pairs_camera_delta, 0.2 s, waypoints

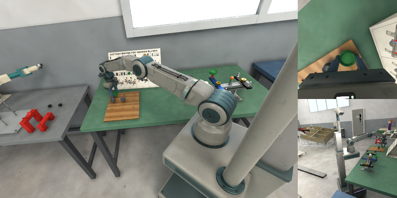R -266 -42 1068, 10 77 63, 41 -61 68, 48. Base. Camera 1451, -9 -77 -63

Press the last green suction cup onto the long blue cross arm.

position x=+3 y=-21 z=-17 rotation rx=-0.3 ry=-0.6 rz=-0.1 grip=-10 | base forward=+0 left=+0 turn_left=+0.0
